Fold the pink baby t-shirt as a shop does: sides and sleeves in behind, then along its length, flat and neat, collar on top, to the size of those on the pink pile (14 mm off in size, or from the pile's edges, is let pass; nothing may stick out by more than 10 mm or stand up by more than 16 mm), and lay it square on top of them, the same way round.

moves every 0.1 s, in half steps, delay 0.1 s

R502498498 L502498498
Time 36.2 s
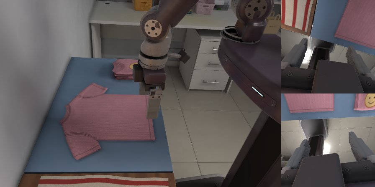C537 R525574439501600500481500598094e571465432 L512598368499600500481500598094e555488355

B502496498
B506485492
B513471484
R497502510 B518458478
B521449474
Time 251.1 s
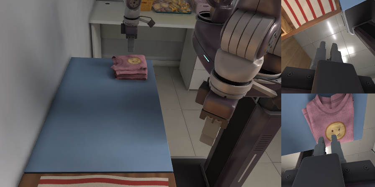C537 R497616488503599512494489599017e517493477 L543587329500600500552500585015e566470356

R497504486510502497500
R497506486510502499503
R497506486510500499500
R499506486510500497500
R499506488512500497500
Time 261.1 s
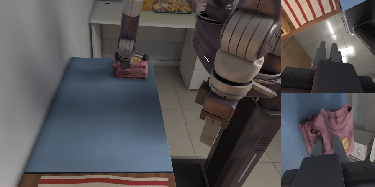C537 R490635489496574567495433574026e509525453 L543587329500600500552500585015e566470356

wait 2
R502498500
hold
R502498500500500500497
hold
R502496500500500500493
R502496498
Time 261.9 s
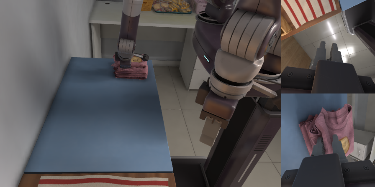C537 R490635489496574567495433574017e509525453 L543587329500600500552500585015e566470356

R502496496500500500495
R502496496
R502496496500500500496
R502498496
R502500496500500500495
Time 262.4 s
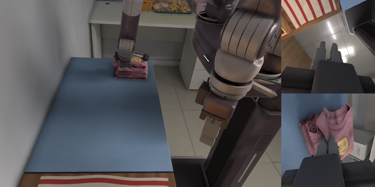C537 R490634488496574567494433574008e509524452 L543587329500600500552500585015e566470356

R502502494
hold
R502500498
hold
R502498498502500500500
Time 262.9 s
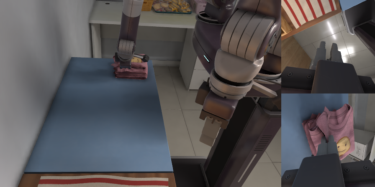C537 R490635487496574567494433574005e509525451 L543587329500600500552500585015e566470356

R502498498
R502498496504500500500
R502500496504500500500
R502500494504500500500
R502498496504500502500
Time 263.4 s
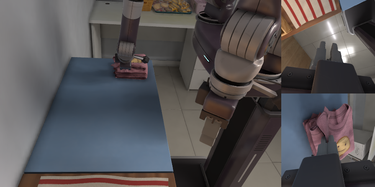C537 R491635486496572569494431572005e509526449 L543587329500600500552500585015e566470356

R502498496506500502500
R502498494506500500500
R502498494
R502498496504500500500
R502500498504500500500
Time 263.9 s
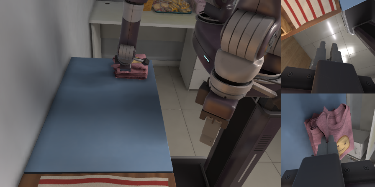C537 R491635484496569572495428569005e509528446 L543587329500600500552500585015e566470356

R502500498
R502498498
hold
hold
hold
R502498504500500500510
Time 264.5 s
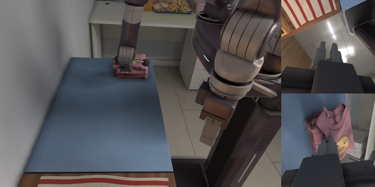C537 R491635484496568573495427568005e509528446 L543587329500600500552500585015e566470356

R502496506500500500512
R502494506
R502494504500500500504
R502496500
R502496496
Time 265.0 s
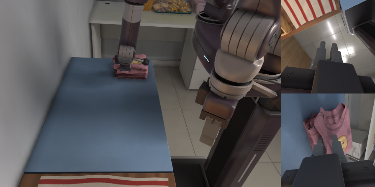C537 R491634485496568573495427568021e509528446 L543587329500600500552500585015e566470356

R503496492
R503496486
R503496482
R504496480
R504494480
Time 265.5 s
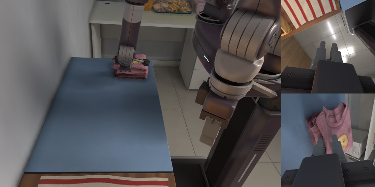C537 R491633481496568573495427568021e510527443 L543587329500600500552500585015e566470356

R504490480
R503486482
R503482484
R503484492498500500500
R502488498494500500503
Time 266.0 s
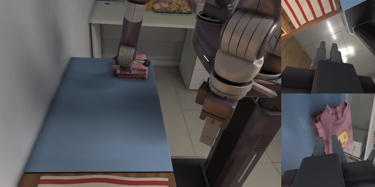C537 R491630476496568573495427568021e512524440 L543587329500600500552500585015e566470356

R504492502492502499500
R506492502492502499503
R504490502490502499500
R504488502490500497503
R506488502488500497500
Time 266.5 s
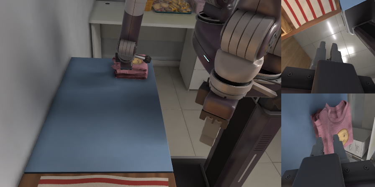C537 R492628476497573568495432573029e512519443 L543587329500600500552500585015e566470356

R506488502488502497503
R508486505488502497500
R506486504486502497503
R506486504486502499500
R508486507486502499503
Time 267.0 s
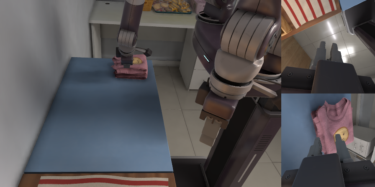C537 R493625477500581559494441581035e513512448 L543587329500600500552500585015e566470356

R508486507486502497500
R508486507484502497504
R508486507484502497500
R508486507486500499505
R510486507486500499500
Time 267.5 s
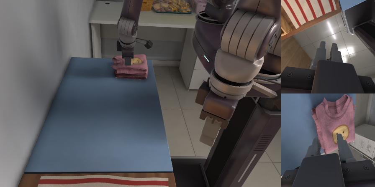C537 R495622478502588548494452588047e514505455 L543587329500600500552500585015e566470356

R509486509486500499505
R507486511488500501500
R507486513488500501505
R507486513486500501500
R509486513486500501505
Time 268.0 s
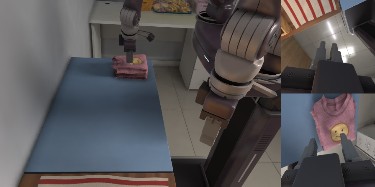C537 R496619481502593537494463593057e517498461 L543587329500600500552500585015e566470356

R509486513488500501500
R511486515488500499504
R509486515488500499500
R509486517486500501505
R509488517488500501500
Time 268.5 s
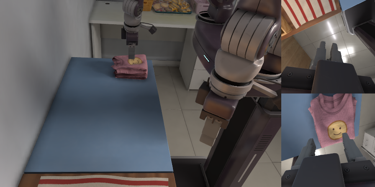C537 R498615484502597526494474596071e519493469 L543587329500600500552500585015e566470356

R509488517488500501504
R509488517488500499500
R509488517488500499504
R509490517490500499500
R509490517490500501504
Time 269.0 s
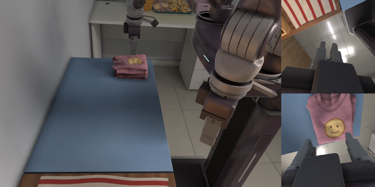C537 R500612488502599515494485599079e519489477 L543587329500600500552500585015e566470356

R509490517490500501500
R509492517492500501503
R509492517492500501500
R507492517492500499500
R507492515494500500500
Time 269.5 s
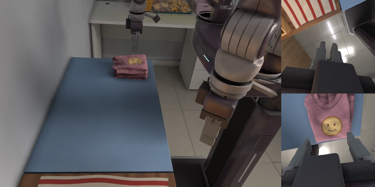C537 R502610492501600506494494600086e520486484 L543587329500600500552500585015e566470356

R505494514494500502504
R507494513494500502500
R507494511
R506496506498498500500
hold
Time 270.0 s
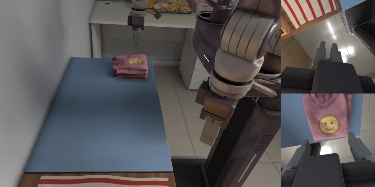C537 R503609495500600501494499600090e521485487 L543587329500600500552500585015e566470356

hold
hold
R500500502498502500500
R498502506496502500496
R495504510494500500500
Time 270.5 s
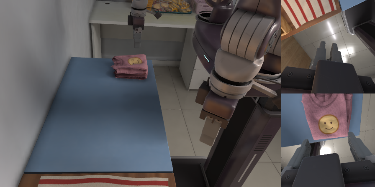C537 R503609495501600500494500600087e521485488 L543587329500600500552500585015e566470356

R493504511494500500497
R493504513494502498500
R493504513494502498497
R493504513494502500500
R491506513494502500496
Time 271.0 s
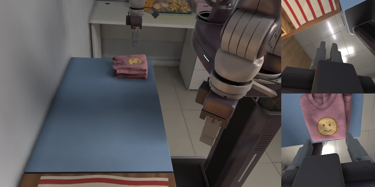C537 R501611499502600494495506600080e521488493 L543587329500600500552500585015e566470356

R493508515492502499500
R491508515492502499496
R491508515492502499500
R493508513490500497496
R491510513490502497500
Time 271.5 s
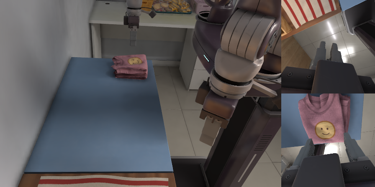C537 R498613502503599487497513599068e519492498 L543587329500600500552500585015e566470356

R491510513490502499495
R491510513490502499500
R491512513492502499496
R491512511492502499500
R491512509490502499495
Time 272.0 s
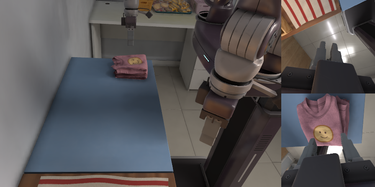C537 R496617506504597478498522598059e518498503 L543587329500600500552500585015e566470356

R491512509490502497500
R491512509490502497496
R491512507490502499500
R492514505490502501500
R492514503490504501500
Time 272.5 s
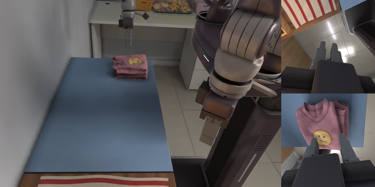C537 R493620508506595469500531595050e516505508 L543587329500600500552500585015e566470356

R492514503490504501496
R492514503488504503500
R492514503488504503500
R492514503490504503500
R494514504492504503497
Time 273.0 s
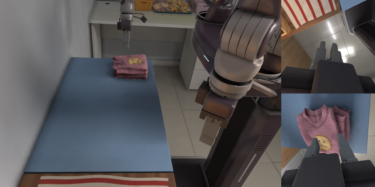C537 R490624509503591459503541591046e516512512 L543587329500600500552500585015e566470356

R494514502490504503500
R494512502490504503500
R494512502492504503500
R496512500492504501497
R496512500492504501500
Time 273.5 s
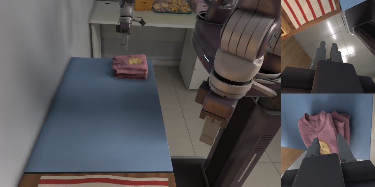C537 R488628510499587452505548587040e516519516 L543587329500600500552500585015e566470356

R496512500494502502500
R496510500494502504500
R496510498494502502500
R498508498494502502500
R498506498496502502500
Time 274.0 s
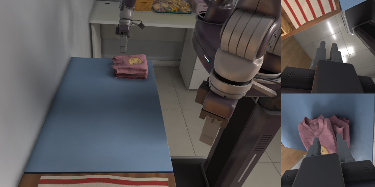C537 R487631510498584446506554584040e516524518 L543587329500600500552500585015e566470356

R500504498498502502500
hold
hold
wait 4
R500496498
hold
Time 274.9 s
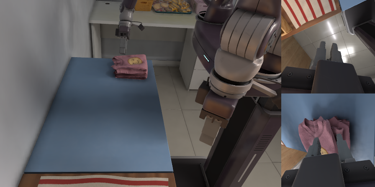C537 R486632510496583445507555583040e516525518 L543587329500600500552500585015e566470356

hold
hold
R502500498
R502502496
R502502494498500500500
R502504494
